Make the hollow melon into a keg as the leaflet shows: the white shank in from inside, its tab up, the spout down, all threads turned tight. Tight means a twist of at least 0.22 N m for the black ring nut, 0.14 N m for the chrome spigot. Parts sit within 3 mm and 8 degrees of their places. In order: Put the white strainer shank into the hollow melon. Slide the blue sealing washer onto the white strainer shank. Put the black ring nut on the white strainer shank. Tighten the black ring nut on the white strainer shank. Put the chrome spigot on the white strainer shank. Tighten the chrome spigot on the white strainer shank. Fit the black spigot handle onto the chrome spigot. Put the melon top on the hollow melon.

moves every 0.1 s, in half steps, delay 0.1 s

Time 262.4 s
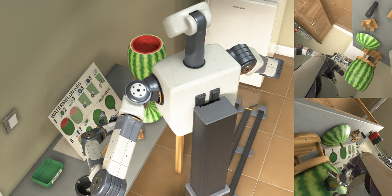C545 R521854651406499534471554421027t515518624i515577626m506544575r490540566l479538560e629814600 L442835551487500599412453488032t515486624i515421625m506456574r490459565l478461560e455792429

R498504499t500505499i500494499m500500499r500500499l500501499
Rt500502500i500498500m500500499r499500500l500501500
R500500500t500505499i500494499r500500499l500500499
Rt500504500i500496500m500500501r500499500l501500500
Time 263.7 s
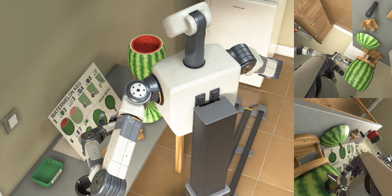C545 R521855651406500534469544416012t514528624i516567625m506543569r490540561l479540555e627815600 L442835551487500599412453488032t515486624i515421625m506456574r490459565l478461560e455792429

R500500500464500514500m500500497r500500497l500500498
R500500500464500514500
R500500500467500513500t503513496i502486496m500500497r500501497l500501498
R500498500467500513500t504507498i501491498m500500497l500501498
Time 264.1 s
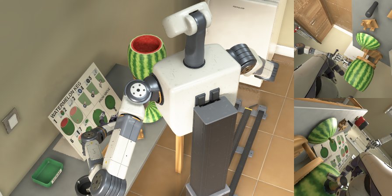C545 R521855651406500535466520408012t513528624i516566625m506543566r490540559l479540553e623818600 L442835551487500599412453488032t515486624i515421625m506456574r490459565l478461560e455792430

R500498500465500512500t504506499i500492499
R500498500464500514500t504509498i500491498m500501498r500501499l500501499
R500500500467500513500t505511498i501489497
R500500500480500508500t505513497i501487496r499502499
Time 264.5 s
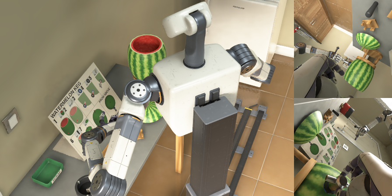C545 R521855651406500534466490407013t513528624i516566625m506544563r490541556l478542551e619822599 L442835551487500599412453488032t515486624i515421625m506456574r490459565l478461560e455792429

R502500501493500503500t506515496i502486496m500501500
Rt507517495i502484495
hold
hold
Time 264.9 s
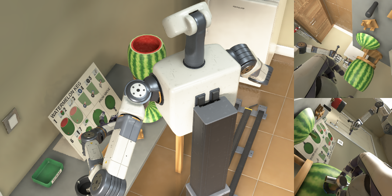C545 R521855651406499534466487407012t513528624i516566625m506545563r490543556l478542551e618822599 L442835551487500599412453488032t515486624i515421625m506456574r490459565l478461560e455792429

R500500500491500503500
R500500500481500506500
R500502500477500509500
R502502501480500508500
R500500500487500505500
